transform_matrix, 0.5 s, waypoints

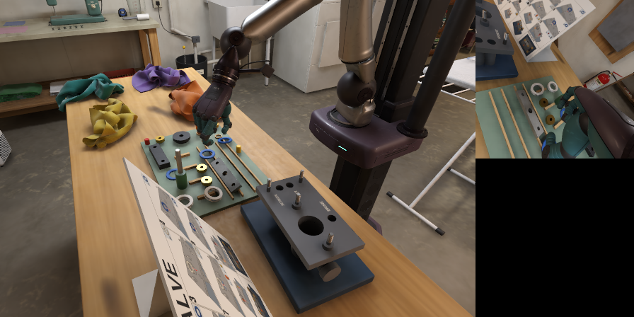R 551 23 98, 0 0 -100, 84 53 0, 30, tips 16 16 107, 16 78 107, 6 44 74, -10 40 66, -22 39 59. Base. Camera 793 585 492, -38 -71 -59, -89 46 1
matrix: -0.535 0.845 -0.001 0.551 0.845 0.535 0.004 0.023 0.004 0.001 -1.000 0.098; gripper: 0.030; thumb: 0.016 0.016 0.107; index: 0.016 0.078 0.107; middle: 0.006 0.044 0.074; ring: -0.010 0.040 0.066; little: -0.022 0.039 0.059
base: 0.000 0.000 0.000

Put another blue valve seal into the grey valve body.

matrix: -0.498 0.867 -0.003 0.557 0.867 0.498 0.002 -0.034 0.004 -0.002 -1.000 0.037; ring: -0.010 0.041 0.066; little: -0.021 0.039 0.059
